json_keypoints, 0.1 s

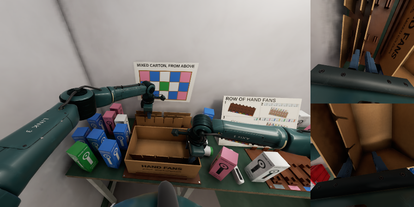R 388 -132 94, 5 1 -100, 100 2 5, 53. L 608 88 119, 7 0 -100, -100 -3 -7, 17. Base. Head 5 36. Camera 116 7 577, 81 7 -59, 9 -100 0
{"right": {"points": [382.5, -132.6, 213.4, 351.5, -132.2, 91.8, 424.6, -130.8, 95.2]}, "left": {"points": [599.1, 88.2, 238.8, 589.5, 87.8, 117.8, 626.3, 88.8, 120.5]}, "base": [0.0, 0.0, 0.000], "head": [0.087, 0.630]}

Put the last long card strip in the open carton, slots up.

{"right": {"points": [390.5, -131.9, 213.5, 357.6, -131.6, 92.4, 430.7, -130.3, 94.7]}, "left": {"points": [599.2, 88.4, 239.2, 589.7, 88.0, 118.1, 626.4, 89.0, 120.9]}, "base": [-0.1, -0.1, 0.000]}
